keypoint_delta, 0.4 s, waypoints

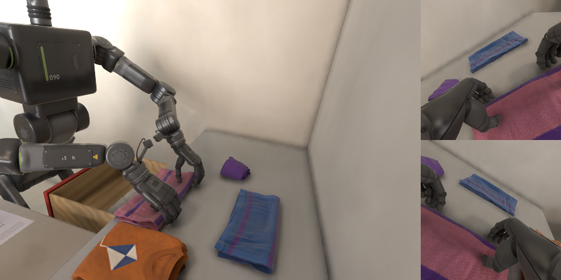R -94 480 545, 5 98 17, 95 0 -30, 39, tips 15 20 124, 21 74 125, 4 74 126, -13 74 121, -27 76 109. L -43 480 707, -5 99 -16, -95 0 30, 39, tips 15 -20 125, 21 -74 125, 4 -74 125, -13 -74 122, -27 -76 109. Base. Camera 1304, 4 40 92, 100 -9 0

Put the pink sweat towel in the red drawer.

R501511502494500499503500496t500501500i500500500m500500500r500500500l500500500 L500510501505501497496500500t500500500i500500500m500500500r500500500l500500500 B500500500
